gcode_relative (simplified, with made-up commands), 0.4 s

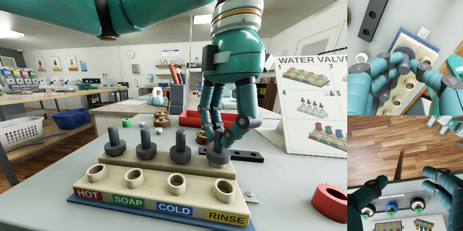R 360 -292 242, 1 0 -100, -52 86 0, 49, tips 0 -34 146, 12 33 147, -12 33 147. L 354 143 99, -1 -2 -100, -44 -90 2, 7, tips 0 13 145, 12 -10 145, -12 -12 146. Base. Camera 172 68 186, 66 70 -28, 73 -68 0

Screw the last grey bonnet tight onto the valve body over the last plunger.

T1 G91 G1 X0.0 Y0.0 Z0.0 A0.0 B0.0 C0.0 S50.0
T2 G91 G1 X-1.7 Y0.6 Z-0.3 A0.2 B-0.5 C-47.2 S0.0
T2 M100 (index) 0.0 -1.2 1.4
